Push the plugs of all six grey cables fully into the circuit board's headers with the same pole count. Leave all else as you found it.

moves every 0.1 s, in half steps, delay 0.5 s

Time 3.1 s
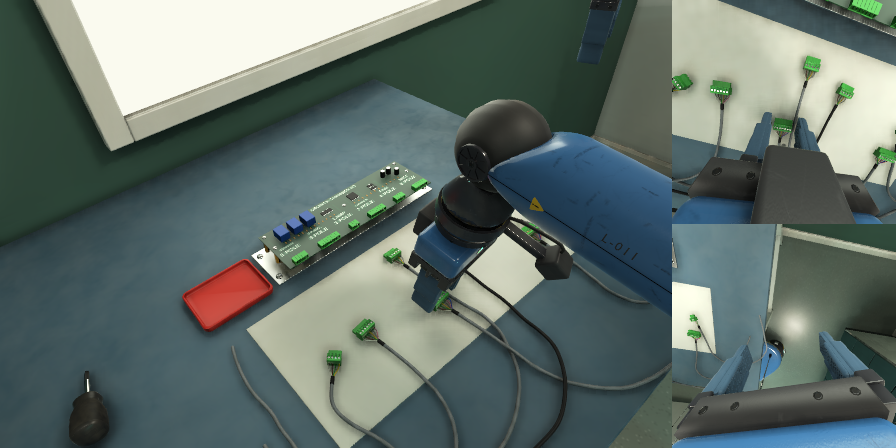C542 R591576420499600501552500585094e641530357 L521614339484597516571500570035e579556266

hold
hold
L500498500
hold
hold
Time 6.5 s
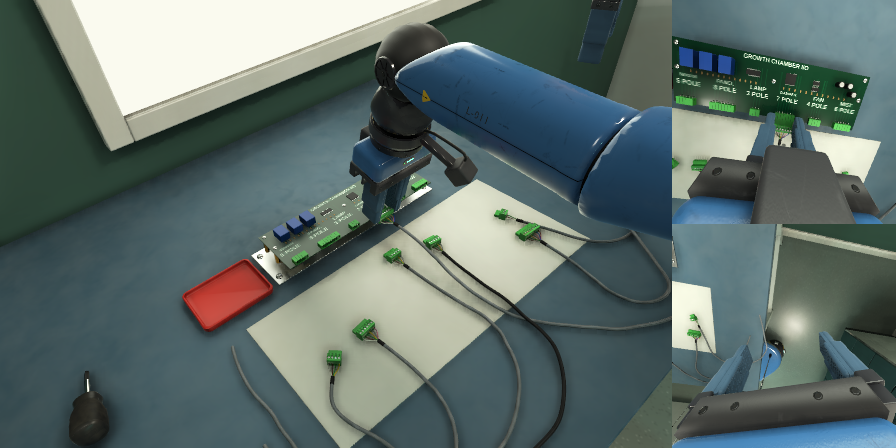C542 R591576419499600501552500585094e641530357 L507608372485597519579500562026e560544295

L485504517
L488504515505500504500
hold
hold
L493502507504500502510
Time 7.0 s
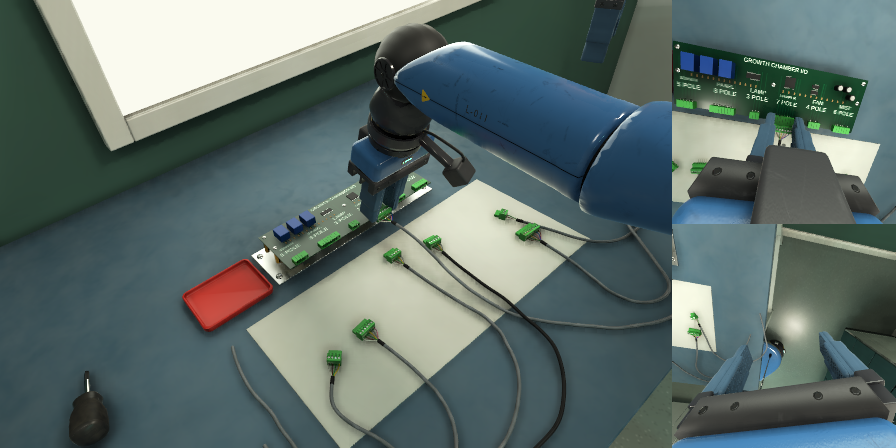C542 R592575419499600501552500585094e641530357 L506608373484597520579500562027e559543296

L498500501500500500507
L500498500
L502498499
L508500490
L512500482504500502500
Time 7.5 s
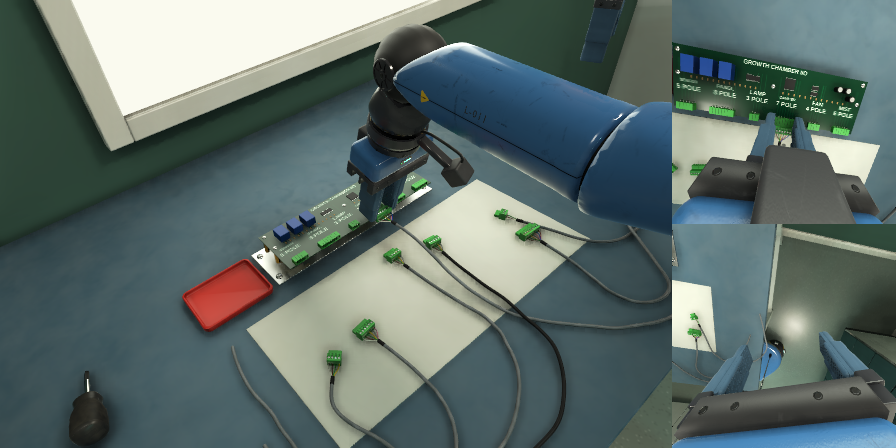C542 R592575419499600501552500585094e641530357 L506608373484597520579500562026e559544296

L518504476
L519506475504500502500
R499500503 L517506482
L513504487501500502500
L508502490
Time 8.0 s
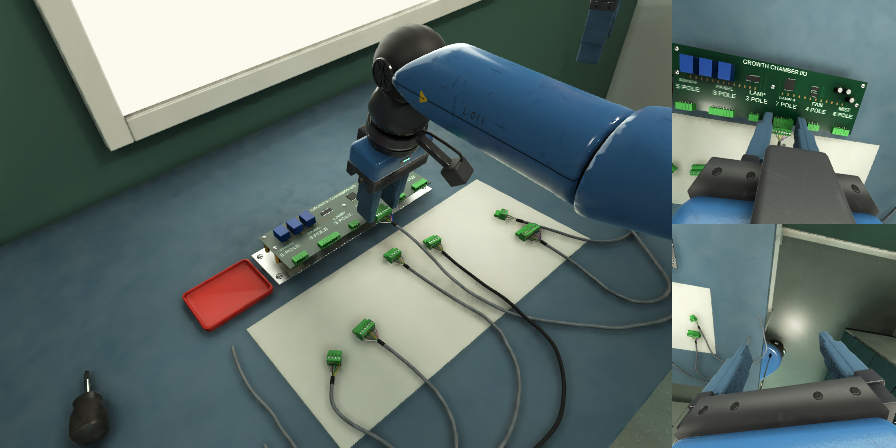C542 R591576419499600501552500585094e641530357 L507608372484596521579500562033e561546293

hold
hold
L500498500500500500485
hold
hold
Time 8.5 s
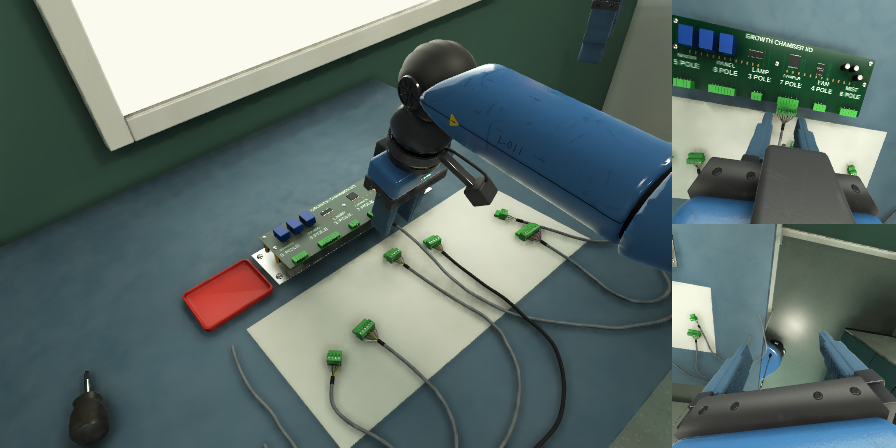C542 R591576420499600501552500585094e641530357 L511609367482596523579500562033e566549287

hold
L498500501
L494500506
L491500511
L490500514
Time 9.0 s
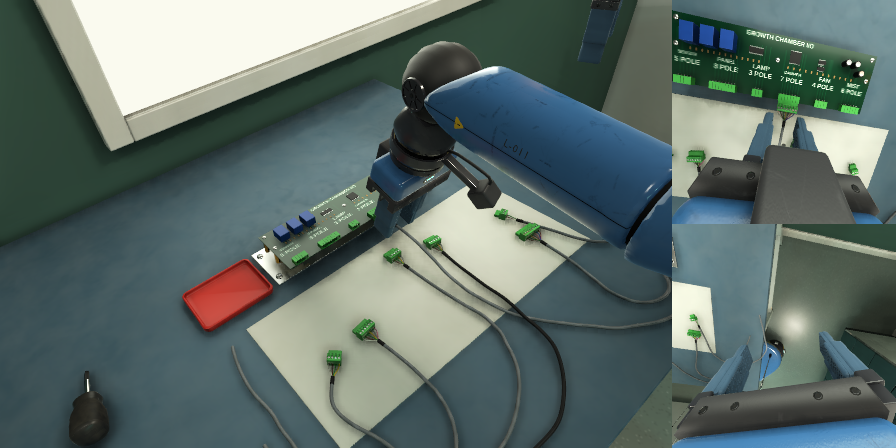C542 R591576420499600501552500585094e641530357 L511609367482596523579500562018e566549287

L488500518
L485500520
L483500521
R495504503 L487500516
R496504505 L494498509
